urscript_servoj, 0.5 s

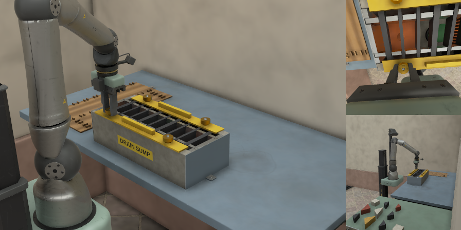R joints 41 -4 69 125 4 56 -154, 340 175 127, -1 0 -100, 0 -100 0, 27. Torso joints 397. Base. Camera -528 -1011 777, 63 65 -42, 72 -70 -2
servoj([0.7145, -0.0611, 1.2102, 2.1897, 0.0679, 0.9811, -2.6887])
rq_move(192)
set_torso([0.397])
set_base([0.000, 0.000, 0.0000])

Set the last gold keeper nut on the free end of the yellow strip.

servoj([0.7885, -0.0698, 1.2770, 2.1928, 0.0837, 0.9770, -2.3621])
rq_move(255)
